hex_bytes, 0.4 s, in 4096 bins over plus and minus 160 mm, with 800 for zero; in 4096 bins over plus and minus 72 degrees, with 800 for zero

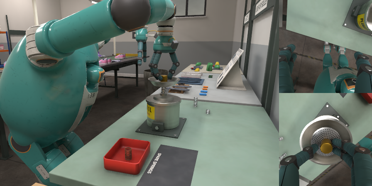R 94 131 801, 0 100 0, -92 0 -39, 30, tips 0 -24 145, 12 23 146, -12 23 147. L 8 94 1020, -1 100 1, -10 0 -99, 126, tips 0 75 146, 12 -74 146, -12 -74 146. Base. Camera 333, 0 24 97, 100 1 0

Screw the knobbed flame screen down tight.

7FC7FF7FE8008007F6D6480081E7EF8007E57F48007D87F4800800800800800800000800800800800800800800800800800800800
